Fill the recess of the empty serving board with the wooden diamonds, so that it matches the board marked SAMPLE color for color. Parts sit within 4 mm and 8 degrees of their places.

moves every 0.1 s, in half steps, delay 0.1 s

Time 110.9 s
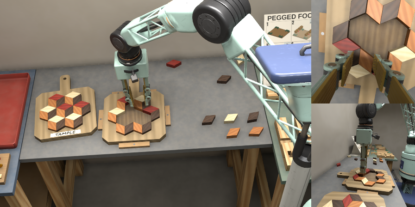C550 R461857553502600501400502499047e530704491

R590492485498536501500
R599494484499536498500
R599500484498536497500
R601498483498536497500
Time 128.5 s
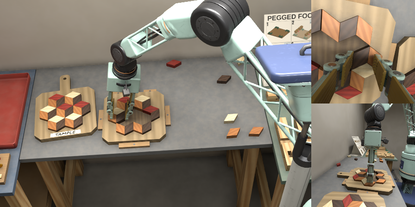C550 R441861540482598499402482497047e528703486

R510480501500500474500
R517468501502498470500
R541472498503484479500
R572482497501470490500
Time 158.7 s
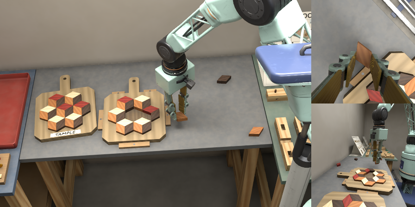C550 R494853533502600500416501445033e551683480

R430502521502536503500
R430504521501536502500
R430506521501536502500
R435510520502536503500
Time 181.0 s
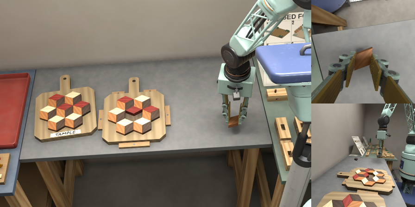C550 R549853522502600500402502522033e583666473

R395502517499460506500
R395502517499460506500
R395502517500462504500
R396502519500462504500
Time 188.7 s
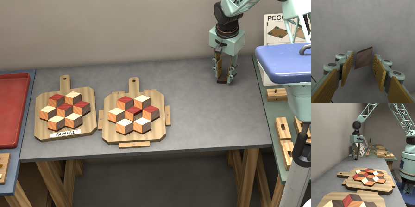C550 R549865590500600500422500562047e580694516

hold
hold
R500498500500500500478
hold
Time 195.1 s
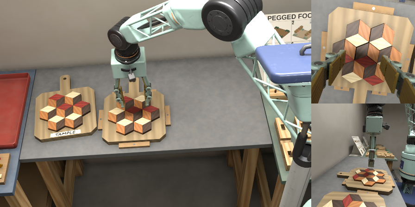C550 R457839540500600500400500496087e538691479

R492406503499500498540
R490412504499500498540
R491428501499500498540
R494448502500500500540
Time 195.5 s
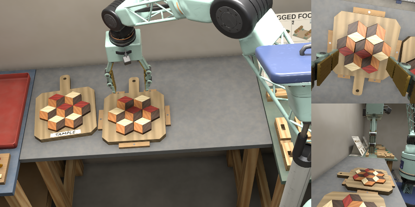C550 R455819541500600500400500496124e541687475

R498474501500500500540
R500492500500500500531
hold
hold
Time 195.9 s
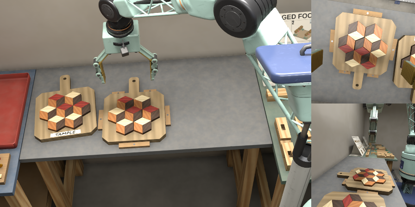C550 R454814541500600500400500496176e542686475

hold
hold
hold
hold
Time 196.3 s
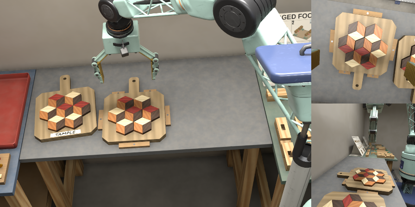C550 R454814541500600500400500496176e542686475

hold
hold
hold
hold
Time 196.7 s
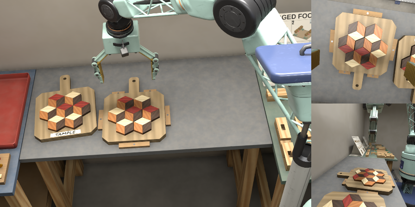C550 R454814541500600500400500496176e542686475

done
